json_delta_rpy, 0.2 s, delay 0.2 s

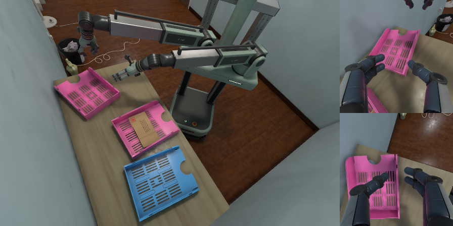R 356 -810 212, -13 -31 -94, -91 42 -2, 34, tips 0 -26 146, 12 25 147, -12 25 147. L 450 -581 209, 14 -79 -59, -95 7 -31, 49, tips 0 34 145, 12 -33 146, -12 -33 146. Camera 1017 -233 894, -52 0 -85, -25 96 15

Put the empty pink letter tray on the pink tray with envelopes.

{"right": {"position": {"x": 0.1, "y": 0.3, "z": -18.8}}, "left": {"position": {"x": -0.2, "y": 0.1, "z": -19.4}}}
